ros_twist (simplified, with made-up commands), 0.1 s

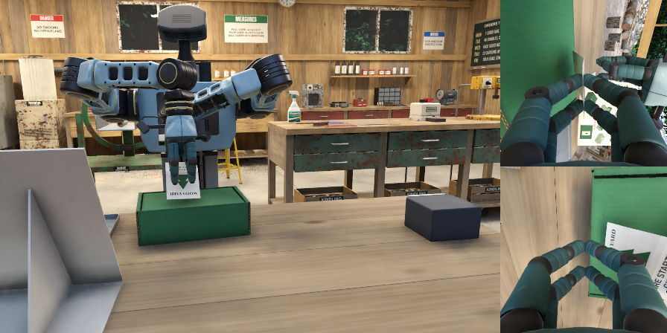R 558 -24 150, 15 1 -99, -99 -8 -15, 0, tips 19 -5 131, 19 8 130, -19 8 130, -19 -5 130. L 449 -29 160, 88 7 -47, 47 3 88, 0, tips 19 5 130, 19 -6 131, -19 -5 130, -19 6 130. Base. Camera 1383 -17 334, -97 17 -20, 17 99 -1

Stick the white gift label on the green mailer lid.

right_twist: {linear: {x: 0.000, y: 0.003, z: 0.000}, angular: {x: 0.00, y: 0.00, z: 0.00}}
right_gripper: {position: 0.000}
right_thumb: {thumb_x: 0.000, thumb_y: 0.000, thumb_z: 0.000}
right_index: {index_x: 0.000, index_y: 0.000, index_z: 0.000}
right_middle: {middle_x: 0.000, middle_y: 0.000, middle_z: 0.000}
right_ring: {ring_x: 0.000, ring_y: 0.000, ring_z: 0.000}
left_twist: {linear: {x: 0.000, y: 0.003, z: 0.000}, angular: {x: 0.00, y: 0.00, z: 0.00}}
left_gripper: {position: 0.001}
left_thumb: {thumb_x: 0.000, thumb_y: 0.000, thumb_z: 0.000}
left_index: {index_x: 0.000, index_y: 0.000, index_z: 0.000}
left_middle: {middle_x: 0.000, middle_y: 0.000, middle_z: 0.000}
left_ring: {ring_x: 0.000, ring_y: 0.000, ring_z: 0.000}
cmd_vel: {linear: {x: 0.000, y: 0.000}, angular: {z: 0.00}}
